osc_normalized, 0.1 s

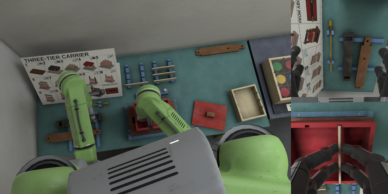R 311 -29 152, 0 2 -100, 0 100 2, 0, tips 19 -7 146, 18 9 146, -18 8 146, -18 -8 146. L 391 210 173, 0 0 -100, -100 0 0, 126, tips 18 74 147, 18 -74 147, -18 -74 147, -18 74 147. Base. Camera 94 4 1235, 26 -3 -96, -15 -99 -1

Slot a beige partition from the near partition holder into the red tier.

[-0.001, -0.002, -0.020, 0.000, 0.000, 0.000, 1.00, 0.000, 0.000, 0.000, 0.000, 0.000, 0.000, 0.000, 0.000, 0.000, 0.000, 0.000, 0.000, 0.000, 0.000, 0.000, 0.000, 0.000, 0.000, -1.00, 0.000, 0.000, 0.000, 0.000, 0.000, 0.000, 0.000, 0.000, 0.000, 0.000, 0.000, 0.000, 0.000, 0.000, 0.000]
